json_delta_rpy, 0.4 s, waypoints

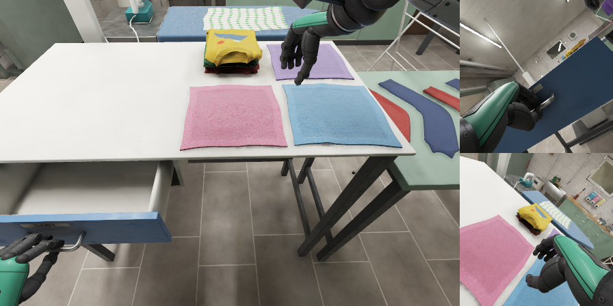R 581 -135 1039, 5 10 -99, 96 26 8, 43, tips 15 18 124, 21 76 125, 4 75 126, -13 76 122, -28 78 110. L 281 349 829, 77 1 -64, -64 1 -77, 0, tips 16 -42 122, 23 -52 124, 5 -52 122, -13 -52 121, -28 -56 109. Base. Head 0 42. Camera 143 1 1284, 65 0 -76, 0 -100 0

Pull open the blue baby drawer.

{"right": {"position": {"x": -2.4, "y": -1.1, "z": 1.4}, "rotation": {"roll": 0.1, "pitch": -0.1, "yaw": 0.0}, "grip": 0.45, "thumb": {"thumb_x": 0.1, "thumb_y": -0.4, "thumb_z": 0.0}, "index": {"index_x": -0.1, "index_y": -0.3, "index_z": 0.0}, "middle": {"middle_x": 0.0, "middle_y": 0.1, "middle_z": 0.0}, "little": {"little_x": 0.1, "little_y": -0.2, "little_z": 0.0}}, "left": {"position": {"x": -26.5, "y": -2.2, "z": 4.6}, "rotation": {"roll": -0.3, "pitch": 0.1, "yaw": 0.2}, "thumb": {"thumb_x": 3.6, "thumb_y": -29.6, "thumb_z": -16.5}, "index": {"index_x": -2.9, "index_y": 13.5, "index_z": -6.7}, "middle": {"middle_x": 0.1, "middle_y": 3.3, "middle_z": -1.1}, "ring": {"ring_x": 0.6, "ring_y": 3.8, "ring_z": -1.7}, "little": {"little_x": 0.2, "little_y": 2.7, "little_z": -0.8}}}
